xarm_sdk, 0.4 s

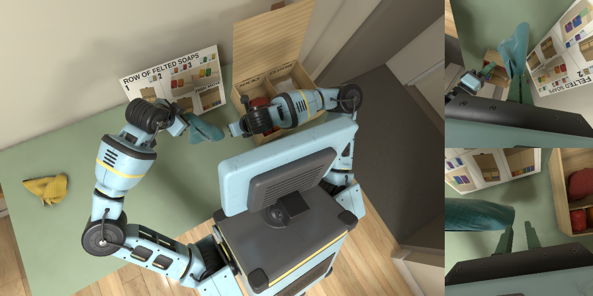R 466 -65 1048, 35 8 -93, 0 -100 -9, 25. L 529 108 1175, 15 -52 -84, 97 26 1, 2. Base. Camera 225 214 1868, 22 -23 -95, -48 -87 10
right.set_servo_cartesian([465.8, -65.1, 1047.8, -174.7, -20.7, -1.7])
right.set_gripper_position(197)
left.set_servo_cartesian([529.0, 107.8, 1174.6, 179.4, 32.7, 104.5])
left.set_gripper_position(15)
base.move(0.0, 0.0, 0.0)

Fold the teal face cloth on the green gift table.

right.set_servo_cartesian([446.6, -71.6, 1057.9, -175.9, -31.1, 3.5])
left.set_servo_cartesian([530.5, 93.2, 1200.0, 179.4, 30.1, 108.2])
left.set_gripper_position(27)
base.move(0.0, 0.3, 0.0)
